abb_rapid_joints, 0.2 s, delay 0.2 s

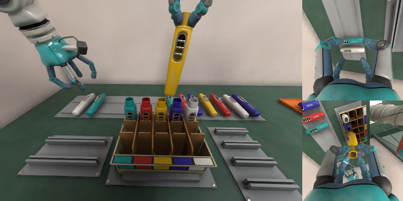R joints 104 43 -80 96 120 -83 -47, 404 -60 319, -17 12 -98, -48 86 19, 16, tips 0 -15 123, 16 0 123, 0 15 123, -14 0 123. L joints 102 61 -115 111 -99 43 -75, 492 229 165, 31 -11 -94, -83 -51 -21, 65, tips 0 39 123, 39 0 124, 0 -39 123, -39 0 123. Torso joints 447. Base. Head 0 34. Camera 165 0 305, 83 0 -56, 0 -100 0
T_ROB_R: MoveAbsJ [104.2,42.6,-80.3,95.5,119.8,-83.3,-47.2], vmax, fine, tool0;
T_ROB_R: g_MoveTo 16.2;
T_ROB_R: Set_thumb [0.0,-15.0,123.4];
T_ROB_R: Set_index [16.0,0.0,123.1];
T_ROB_R: Set_middle [0.0,14.7,123.0];
T_ROB_R: Set_ring [-13.7,0.0,123.3];
T_ROB_L: MoveAbsJ [102.2,61.3,-114.6,111.5,-99.3,42.9,-75.4], vmax, fine, tool0;
T_ROB_L: g_MoveTo 64.7;
T_ROB_L: Set_thumb [0.0,39.0,123.2];
T_ROB_L: Set_index [38.8,0.0,123.5];
T_ROB_L: Set_middle [0.0,-39.0,123.5];
T_ROB_L: Set_ring [-38.8,0.0,123.4];
Set_torso [446.9];
Set_base [0.0,0.0,0.0];
Set_head [0.1,33.8];

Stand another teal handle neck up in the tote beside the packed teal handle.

T_ROB_R: MoveAbsJ [108.2,35.0,-83.9,108.7,108.0,-77.8,-40.4], vmax, fine, tool0;
T_ROB_R: g_MoveTo 1.5;
T_ROB_R: Set_thumb [0.0,-2.0,117.0];
T_ROB_R: Set_index [-2.5,0.0,112.7];
T_ROB_R: Set_middle [0.0,-2.5,113.3];
T_ROB_R: Set_ring [4.4,0.0,112.7];
T_ROB_L: MoveAbsJ [90.6,48.9,-112.4,81.1,-75.1,53.0,-94.6], vmax, fine, tool0;
T_ROB_L: g_MoveTo 64.1;
T_ROB_L: Set_thumb [0.0,39.1,123.1];
T_ROB_L: Set_index [38.6,0.0,123.6];
T_ROB_L: Set_middle [0.0,-38.9,123.6];
T_ROB_L: Set_ring [-38.9,0.0,123.4];
